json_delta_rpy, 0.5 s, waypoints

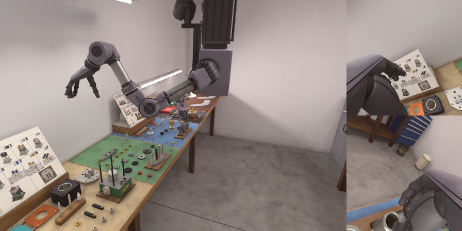R 195 -398 962, -1 0 -100, -43 90 1, 29, tips 15 25 124, 22 69 125, 5 69 125, -11 40 66, -27 38 59. L 593 424 1370, 0 0 -100, -100 0 0, 96, tips 15 12 123, 26 -105 124, 5 -106 125, -16 -106 122, -40 -102 103. Base. Camera 76 1305 1618, 12 -93 -35, -99 -13 0

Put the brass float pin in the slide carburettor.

{"right": {"position": {"x": 0.2, "y": 0.1, "z": -0.4}, "grip": 0.73, "thumb": {"thumb_x": 0.9, "thumb_y": -36.9, "thumb_z": -1.0}, "index": {"index_x": 3.5, "index_y": 36.2, "index_z": -0.2}, "middle": {"middle_x": 0.0, "middle_y": -26.1, "middle_z": -49.3}, "ring": {"ring_x": -0.2, "ring_y": 0.1, "ring_z": -0.3}, "little": {"little_x": -0.3, "little_y": -0.1, "little_z": 0.1}}, "base": {"forward": -0.1, "left": -0.2, "turn_left": 0.0}}
